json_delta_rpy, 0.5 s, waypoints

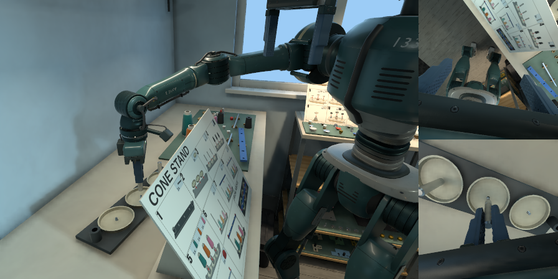R 612 -241 911, 0 -1 -100, 27 96 -1, 12. L 352 -9 1257, 0 0 -100, 0 -100 0, 110. Base. Camera 689 350 1295, -40 -81 -42, -90 43 3

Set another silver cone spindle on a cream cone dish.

{"right": {"position": {"x": 0.2, "y": -0.6, "z": -5.8}, "rotation": {"roll": 0.1, "pitch": 0.0, "yaw": 10.0}, "grip": 0.00}, "left": {"position": {"x": -0.1, "y": -0.1, "z": 0.0}}}
